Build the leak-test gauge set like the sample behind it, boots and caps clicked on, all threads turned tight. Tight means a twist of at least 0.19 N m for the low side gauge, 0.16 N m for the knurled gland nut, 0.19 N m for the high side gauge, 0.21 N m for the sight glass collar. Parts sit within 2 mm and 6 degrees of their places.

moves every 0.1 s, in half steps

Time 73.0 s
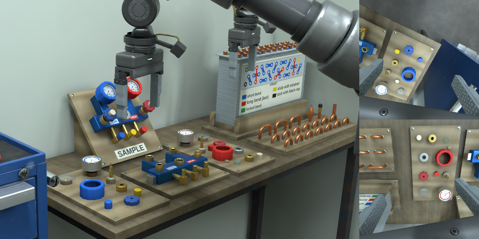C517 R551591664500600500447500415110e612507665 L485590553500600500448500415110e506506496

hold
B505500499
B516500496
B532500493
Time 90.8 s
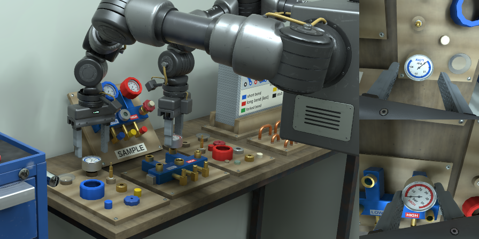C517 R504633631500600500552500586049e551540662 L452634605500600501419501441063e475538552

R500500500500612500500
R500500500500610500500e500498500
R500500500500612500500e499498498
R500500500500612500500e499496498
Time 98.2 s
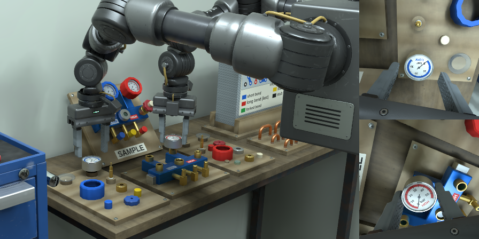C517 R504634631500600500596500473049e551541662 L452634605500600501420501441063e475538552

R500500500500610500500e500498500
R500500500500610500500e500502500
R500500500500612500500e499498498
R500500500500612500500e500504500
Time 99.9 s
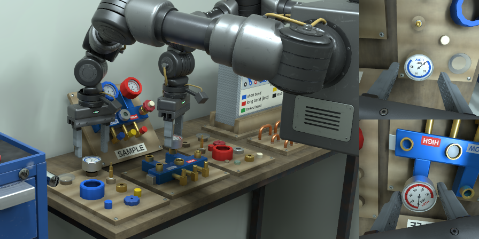C517 R504634631500600500463500407056e551542662 L452634605500600501419501441063e475538552

R500498500500414500500
R500500500500392500500
R500500500500390500500e496474490
R500500500500390500500
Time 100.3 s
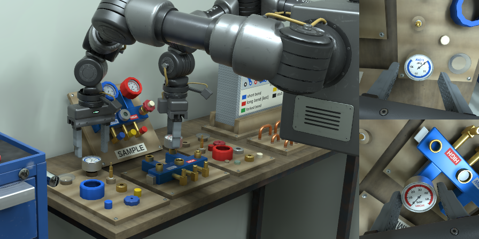C517 R504634631500600500530500405056e551538661 L452634605500600501419501441063e475538552

R500498500500388500500e495470484
R502500499500388500500
R502498499500388500500
R500500500500390500500e495470482
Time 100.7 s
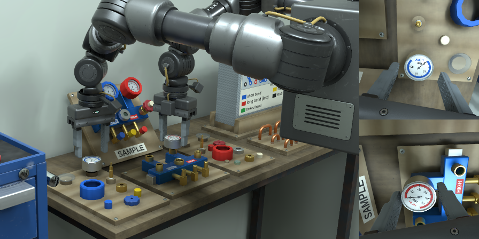C517 R504634631500600500589500455056e550533658 L452634605500600501419501441063e475538552

R500500500500388500500
R500498500500388500500e498484489
R500498500500388500500
R501500502500390500500e500500500
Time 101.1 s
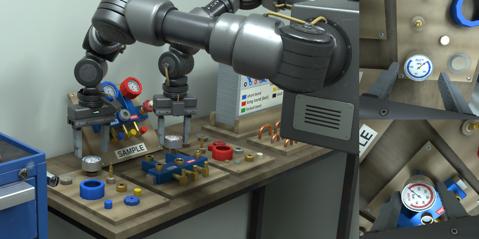C517 R504634631500600500594500533056e549528655 L452634605500600501419501441063e475538552

R500500500500390500500e500506504
R500500500500388500500
R500500500500388500500e501500502
R502500499500388500500
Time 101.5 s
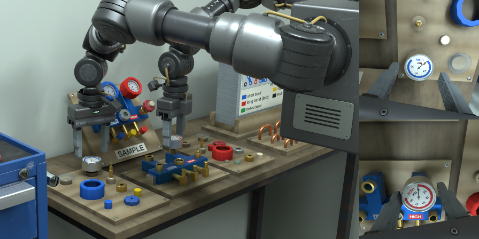C517 R504634631500600500543500590056e549529655 L452634605500600501419501441063e475538552

R500500500498388501500e502500503
R500498500500388500500e502502503
R500500500500388500500
R500500500500388500500e500500500
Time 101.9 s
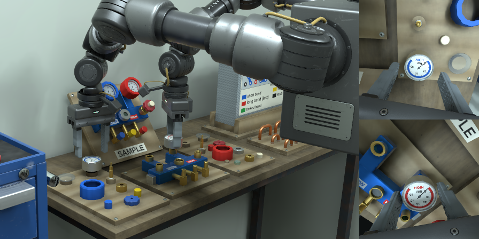C517 R504634631500600500465500594056e549528655 L452634605500600501419501441063e475538552

R500498500500388500500e501498502
R500500500500388500500e500506504
R500500500500394500500
R500500500500432500500e500500500
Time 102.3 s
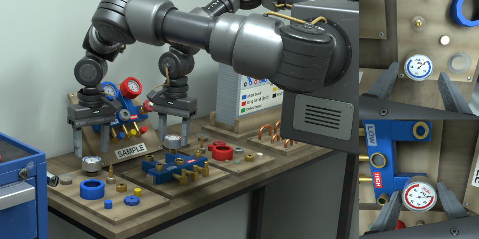C517 R504634631500600500409500542056e549528655 L452634605500600501419501441063e475538552

hold
hold
R500500500500500500487
hold
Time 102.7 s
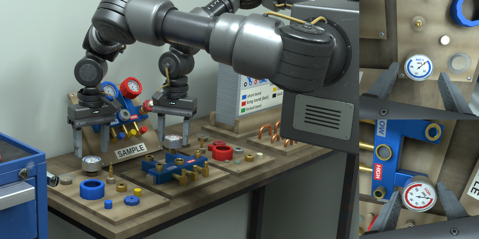C517 R504634631500600500405500531056e549529655 L452634605500600501419501441063e475538552

hold
hold
R500500500500508500500
R500500500500546500500
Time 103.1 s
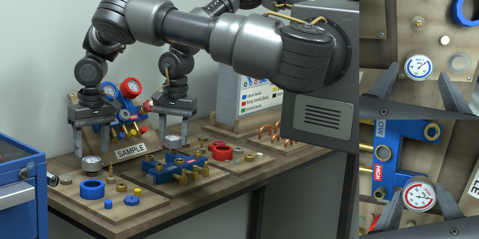C517 R504634631500600500406500535049e549529656 L452634605500600501419501441063e475538552

R500500500500586500492
R500500500500606500500
R500500500500610500500
R500500500500612500500
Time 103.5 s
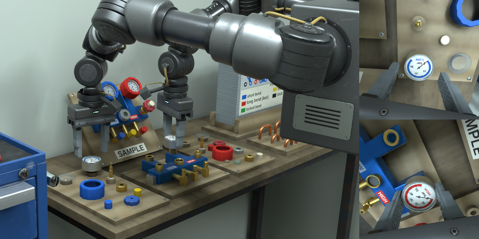C517 R504634631500600500455500589049e550534659 L452634605500600501419501441063e475538552

R500500500500612500500
R502500499500612500500
R502500499500612500500e503520508
R500500500500612500500
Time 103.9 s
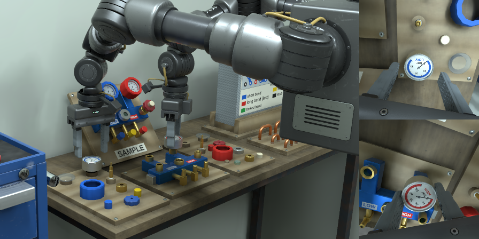C517 R504634631500600500533500594049e551539661 L452635605500600501419501441063e475538552

R500500500500612500500e502512506
R500500500500612500500e502506506
R500500500500612500500e501496502
R500500500500610500500e501500502
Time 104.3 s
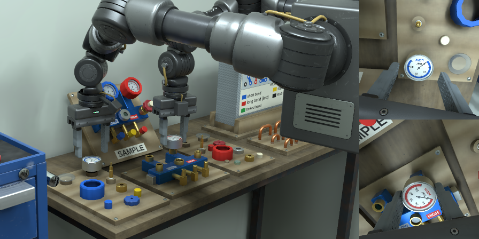C517 R504634631500600500591500542049e551541662 L452635605500600501419501441063e475538552

R500500500500612500500e500498500
R500500500500612500500e501500502
R502500499500610500500e500498500
R500500500500610500500e500502500
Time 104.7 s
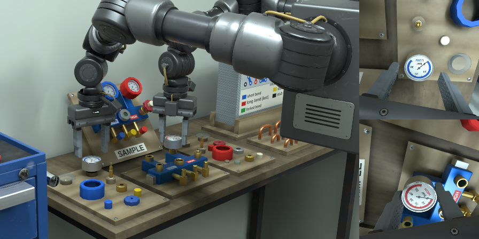C517 R504634631500600500593500464049e551541662 L452634605500600501420501441063e475538552

R500500500500612500500e500498500
R500500500500612500500e500504500
R500500500502614499500e500498500
R500500500500612500500e500502500
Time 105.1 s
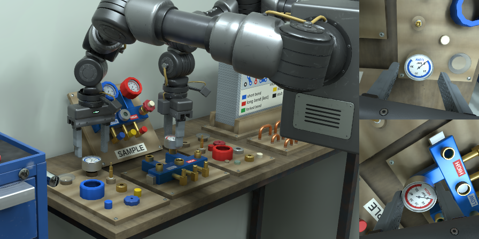C517 R504634631500600500541500409049e551541662 L452634605500600501419501441063e475538552

R500500500500614500500e500500500
R502500499500616500500
R502500499499610498500e500518500
R500500500499574498500
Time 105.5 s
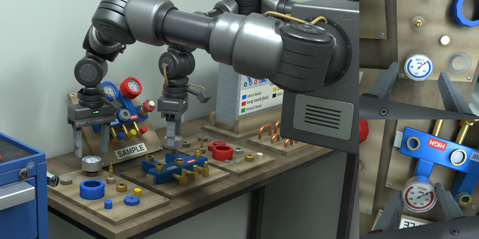C517 R504634631500600500469500405050e551543663 L452634605500600501419500441063e475538552

R500500500500532500500
R500500500500512500500
hold
hold
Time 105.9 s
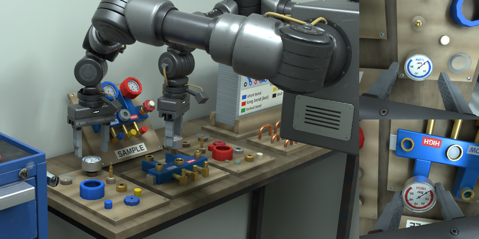C517 R504634631500600500464500407049e551543663 L452634605500600501420501441063e475538552

L502514499
R500500500500506500511 L502526499e499532503
L502534499
L500530500
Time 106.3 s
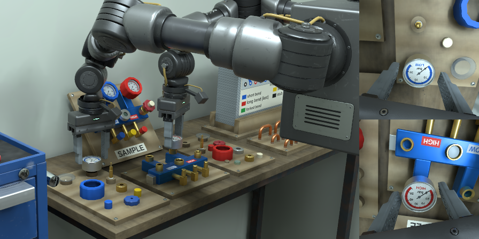C517 R504634631500600500462500407060e551543663 L452640604500600500420501441063e475543552

L500520500
L501510502
hold
hold
L500500500500500500480
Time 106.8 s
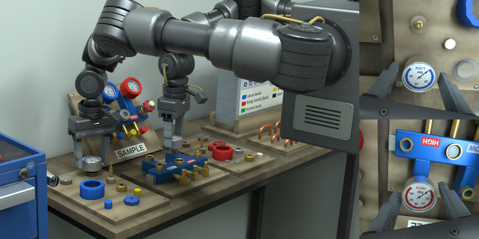C517 R504634631500600500461500408060e551544663 L452642605500600500419501441063e475545553

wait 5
L500500500500500500493
L500500500500500500504
hold
hold
hold
hold
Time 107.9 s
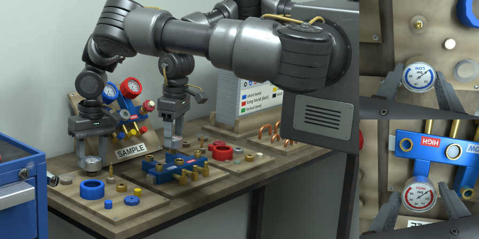C517 R504634631500600500461500408060e551544663 L452642605500600500419501441049e475545553

R500484500 L500488500
R501468502500498500500e503466501 L502474499
R506448506500488500500e508440502 L511458502
R516440514500476500493e515438509 L525452505
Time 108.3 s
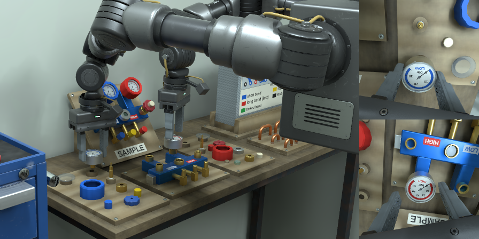C517 R505627632500600500467500406060e552537663 L454636605500600501419501441049e474542552

R538454537500464500500e536452538 L549456514
R560482564500460500488e553474564 L571464521
R572514575500458500500e561492573 L583476525
R572534575500456500490 L585482526
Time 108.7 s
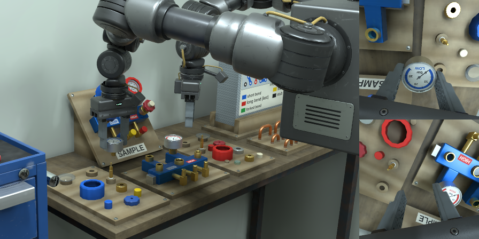C517 R517625644500600500495500400036e561530674 L468630609500600500419500441049e475536552

R569546570499456498500 L584488524
R564552566499458498495 L583490523
R554550555500458500500 L572496520
R545546545500458500500 L561502518
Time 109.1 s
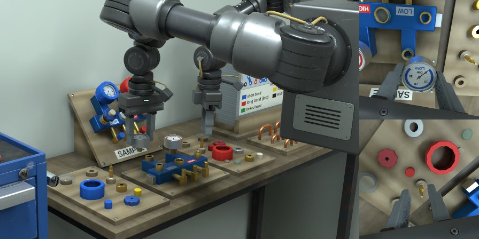C517 R529635657500600500526500403028e573535685 L484628614500600500420500441049e478535557

R528536529500464500500 L543506511
R515524516500474500500 L527508504
R507512507502486499500 L510506501
hold
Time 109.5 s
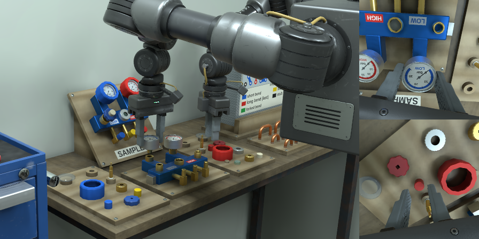C517 R532639660500600500541500409028e576538689 L489630615500600500420500441049e480536559

R500500500
hold
L500500500
L500506500
L500512500
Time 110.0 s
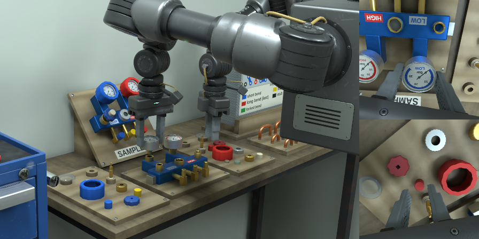C517 R532639660500600500541500409028e576538688 L489630615500600500419501441049e480537559

L500514500
L500512500e503502505
L502510499
L502506499
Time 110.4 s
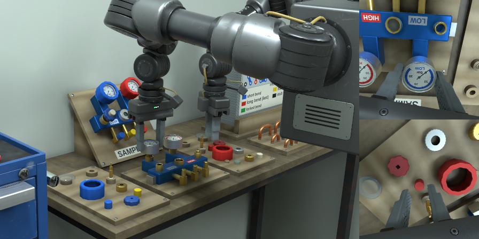C517 R532639660500600500541500409028e576538688 L489633615500600500419500441049e480538560

L500504500
hold
hold
L500502500500546500500
L500502500500594500500
